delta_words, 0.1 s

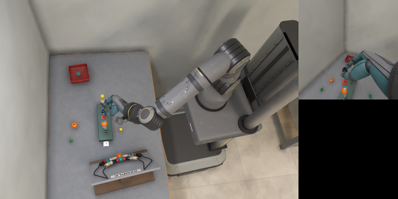R -57 943 383, -65 74 -15, -23 0 97, 4, tips 13 27 104, 14 50 106, 6 37 53. Base. Camera 1959, 10 90 42, 99 -11 0

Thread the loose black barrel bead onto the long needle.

R down 5 close 4t501511497i501489496m500500501 B500500500
